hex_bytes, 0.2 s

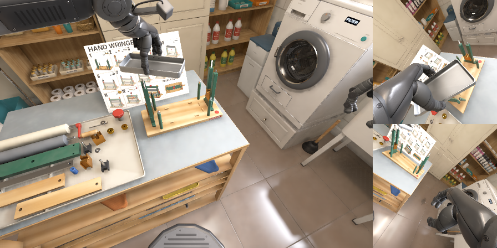R 395 278 256, 0 100 0, -34 0 94, 32, tips 15 23 124, 23 70 125, 6 71 126, -10 40 66, -22 39 60. L -106 275 471, 0 100 0, -22 0 -98, 75, tips 15 -2 124, 24 -92 125, 6 -92 125, -10 -42 56, -22 -42 51. Base. Head 0 50. Camera 1440, 0 77 64, 100 0 0

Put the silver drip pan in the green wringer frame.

800800800800800800A958008008008008008008008008008008008008008008008D36E98127E57EB63A606800800800800800800800800800800800800800800800800800800800800
